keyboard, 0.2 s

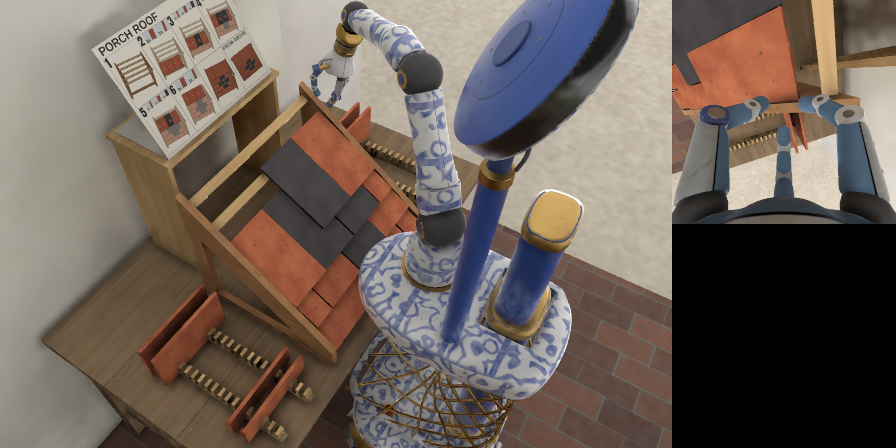R -37 1043 1317, -31 95 -4, -25 -4 97, 40, tips 0 -28 147, 24 14 147, -25 14 147. Base. Camera 2173, -1 78 63, 100 1 0

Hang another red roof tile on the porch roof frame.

> r1 B 0 -43 0.0
